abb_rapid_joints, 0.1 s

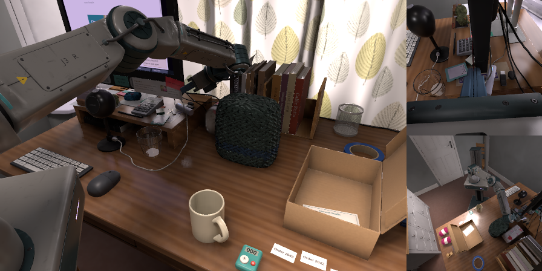R joints -52 78 -38 44 94 93 60, 480 576 197, -58 62 -53, 73 68 0, 0. Torso joints 591. Camera 308 -265 524, 22 83 -52, 96 -29 -4
MoveAbsJ [-51.5,78.0,-38.2,44.3,94.0,93.1,60.4], vmax, fine, tool0;
g_MoveTo 0.0;
Set_torso [591.4];

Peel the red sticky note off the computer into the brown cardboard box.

MoveAbsJ [-55.1,73.0,-38.3,57.5,95.0,90.0,55.7], vmax, fine, tool0;
